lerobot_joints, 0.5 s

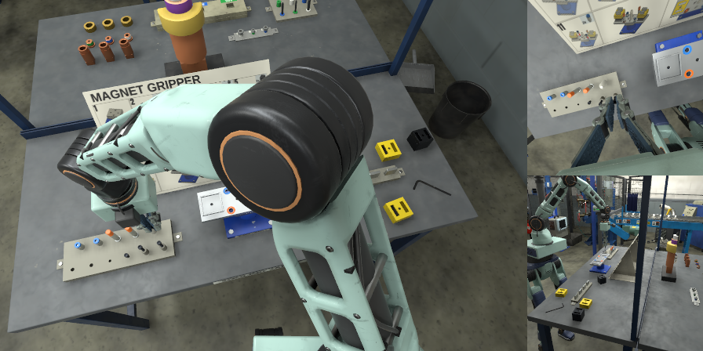R joints -30 34 31 104 -22 48 58, 318 394 138, 0 1 -100, 24 -97 -1, 8. Torso joints 430. Base. Camera 87 145 824, 46 1 -89, 1 -100 0
{"j1.pos": -29.9, "j2.pos": 33.9, "j3.pos": 30.9, "j4.pos": 104.0, "j5.pos": -22.4, "j6.pos": 47.8, "j7.pos": 57.6, "grip.pos": 5, "t1.pos": 429.9, "forward.pos": 0.0, "left.pos": 0.0, "turn_left.pos": 0.0}

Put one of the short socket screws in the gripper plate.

{"j1.pos": -11.5, "j2.pos": 25.0, "j3.pos": 32.1, "j4.pos": 113.7, "j5.pos": -17.9, "j6.pos": 46.2, "j7.pos": 39.7, "grip.pos": 0, "t1.pos": 430.4, "forward.pos": 0.0, "left.pos": 0.0, "turn_left.pos": 0.0}
